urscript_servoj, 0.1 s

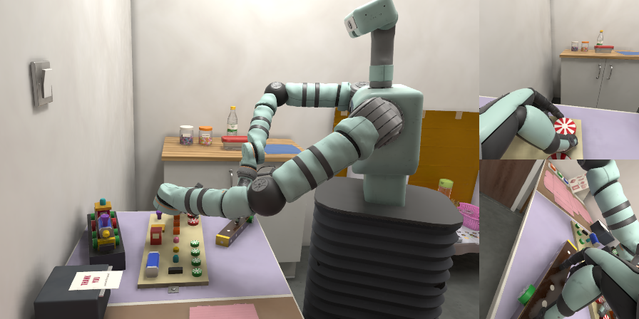R joints 98 20 -111 93 77 -19 28, 391 112 38, 0 0 -100, 12 99 0, 57, tips 13 -10 103, 13 82 105, 6 36 62. L joints 49 34 -38 54 130 -70 -7, 553 133 24, -39 -59 -71, -81 58 -3, 18, tips 14 -18 105, 13 -59 105, 6 -37 62. Torso joints 261. Base. Camera 145 1145 517, 24 -93 -27, -96 -26 5
servoj([1.7059, 0.3513, -1.9313, 1.6164, 1.3519, -0.3246, 0.4945]) # right
rq_move(75) # right
set_thumb([0.013, -0.010, 0.103]) # right
set_index([0.013, 0.082, 0.105]) # right
set_middle([0.006, 0.036, 0.062]) # right
servoj([0.8487, 0.6000, -0.6715, 0.9351, 2.2716, -1.2239, -0.1158]) # left
rq_move(200) # left
set_thumb([0.014, -0.018, 0.105]) # left
set_index([0.013, -0.059, 0.105]) # left
set_middle([0.006, -0.037, 0.062]) # left
set_torso([0.261])
set_base([0.000, 0.000, 0.0000])

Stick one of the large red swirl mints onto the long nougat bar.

servoj([1.7130, 0.3343, -1.9483, 1.6007, 1.3823, -0.3336, 0.4846]) # right
rq_move(122) # right
set_thumb([0.013, -0.010, 0.104]) # right
set_index([0.013, 0.074, 0.107]) # right
set_middle([0.006, 0.037, 0.061]) # right
servoj([0.8549, 0.5939, -0.6707, 0.9226, 2.2732, -1.2269, -0.1191]) # left
rq_move(247) # left
set_thumb([0.013, -0.024, 0.103]) # left
set_index([0.013, -0.053, 0.104]) # left
set_middle([0.006, -0.037, 0.059]) # left
set_base([0.000, 0.000, -0.0001])
